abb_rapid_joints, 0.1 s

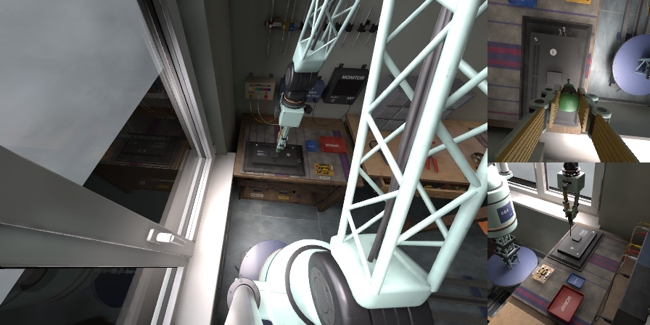R joints -8 33 129 0 18 99, 601 78 242, -1 0 -100, -100 2 1, 31. Torso joints 211. Camera 49 217 882, 54 5 -84, 9 -100 0
MoveAbsJ [-7.8,33.0,129.3,0.3,18.0,98.7], vmax, fine, tool0;
g_MoveTo 30.5;
Set_torso [210.8];

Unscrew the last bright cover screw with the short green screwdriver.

MoveAbsJ [-7.8,33.1,129.6,0.1,17.1,77.8], vmax, fine, tool0;
g_MoveTo 0.4;
